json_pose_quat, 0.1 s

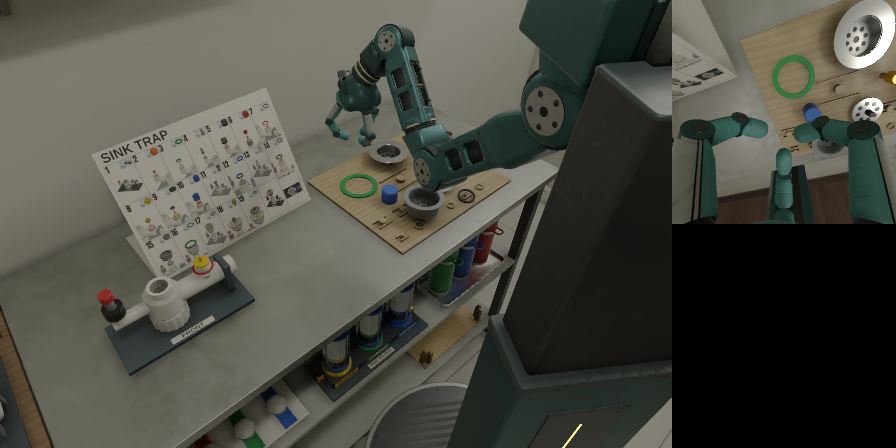R 505 215 183, -1 0 -100, -24 -97 0, 30, tips 0 -28 137, 18 10 134, -18 10 135. Base. Camera -426 358 783, 73 -7 -68, -11 -99 -2
{"arm": {"position": [0.505, 0.215, 0.183], "rotation": [0.001, 0.993, -0.118, -0.002], "gripper": 0.030, "thumb": [0.000, -0.028, 0.137], "index": [0.018, 0.010, 0.134], "middle": [-0.018, 0.010, 0.135]}, "base": [0.000, 0.000, 0.000]}

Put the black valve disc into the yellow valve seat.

{"arm": {"position": [0.538, 0.173, 0.187], "rotation": [0.001, 0.990, -0.142, -0.002], "gripper": 0.034, "thumb": [0.000, -0.025, 0.136], "index": [0.022, 0.013, 0.137], "middle": [-0.022, 0.012, 0.136]}}
